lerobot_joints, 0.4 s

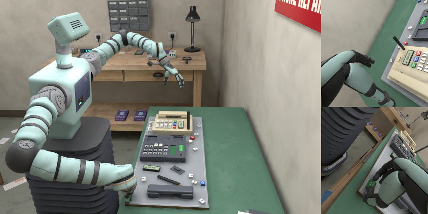R joints 25 88 -40 101 144 -70 -69, 365 -374 18, 0 0 -100, 1 100 0, 9, tips 14 23 90, 15 51 91, 6 37 62. L joints 93 89 -81 118 101 -58 46, 492 252 216, 0 0 -100, -91 42 0, 81, tips 13 10 103, 18 -89 104, 3 -90 105. Torso joints 258. Base. Camera 578 -1141 756, -10 90 -43, 99 10 -3
{"right_j1.pos": 24.6, "right_j2.pos": 88.3, "right_j3.pos": -40.5, "right_j4.pos": 101.1, "right_j5.pos": 144.5, "right_j6.pos": -70.1, "right_j7.pos": -68.7, "right_grip.pos": 11, "right_thumb_x.pos": 14.5, "right_thumb_y.pos": 22.6, "right_thumb_z.pos": 90.4, "right_index_x.pos": 14.9, "right_index_y.pos": 51.2, "right_index_z.pos": 91.5, "right_middle_x.pos": 5.6, "right_middle_y.pos": 36.8, "right_middle_z.pos": 62.2, "left_j1.pos": 93.0, "left_j2.pos": 89.2, "left_j3.pos": -80.9, "left_j4.pos": 117.9, "left_j5.pos": 101.0, "left_j6.pos": -58.0, "left_j7.pos": 45.8, "left_grip.pos": 100, "left_thumb_x.pos": 12.7, "left_thumb_y.pos": 10.3, "left_thumb_z.pos": 103.3, "left_index_x.pos": 17.8, "left_index_y.pos": -89.0, "left_index_z.pos": 104.3, "left_middle_x.pos": 3.5, "left_middle_y.pos": -89.5, "left_middle_z.pos": 105.2, "t1.pos": 257.9, "forward.pos": 0.0, "left.pos": 0.0, "turn_left.pos": 0.0}

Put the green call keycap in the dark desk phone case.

{"right_j1.pos": 24.7, "right_j2.pos": 89.0, "right_j3.pos": -40.1, "right_j4.pos": 101.6, "right_j5.pos": 145.0, "right_j6.pos": -70.4, "right_j7.pos": -68.4, "right_grip.pos": 0, "right_thumb_x.pos": 14.5, "right_thumb_y.pos": 27.8, "right_thumb_z.pos": 88.4, "right_index_x.pos": 16.0, "right_index_y.pos": 46.1, "right_index_z.pos": 89.0, "right_middle_x.pos": 5.6, "right_middle_y.pos": 36.9, "right_middle_z.pos": 58.0, "left_j1.pos": 93.0, "left_j2.pos": 89.3, "left_j3.pos": -80.9, "left_j4.pos": 117.9, "left_j5.pos": 101.0, "left_j6.pos": -57.9, "left_j7.pos": 45.8, "left_grip.pos": 100, "left_thumb_x.pos": 12.7, "left_thumb_y.pos": 10.3, "left_thumb_z.pos": 103.3, "left_index_x.pos": 17.8, "left_index_y.pos": -89.0, "left_index_z.pos": 104.3, "left_middle_x.pos": 3.5, "left_middle_y.pos": -89.5, "left_middle_z.pos": 105.2, "t1.pos": 257.9, "forward.pos": 0.2, "left.pos": 0.1, "turn_left.pos": 0.0}
